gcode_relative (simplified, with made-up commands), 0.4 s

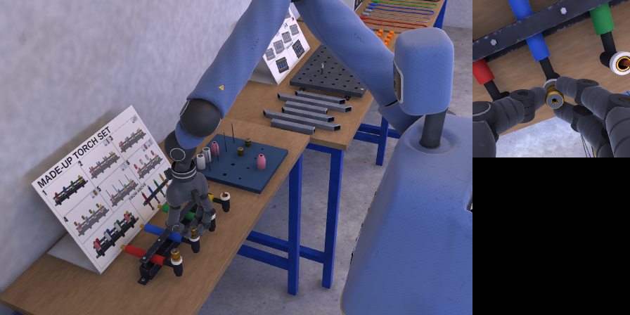R 560 218 85, 0 0 -100, -36 -93 0, 7, tips 0 -16 176, 15 14 178, -15 13 177. Base. Camera -79 963 998, 45 -68 -58, -86 -52 -5

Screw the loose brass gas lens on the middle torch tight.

G91 G1 X1.4 Y-2.2 Z-0.5 A0.1 B-0.2 C-43.4 S0.0
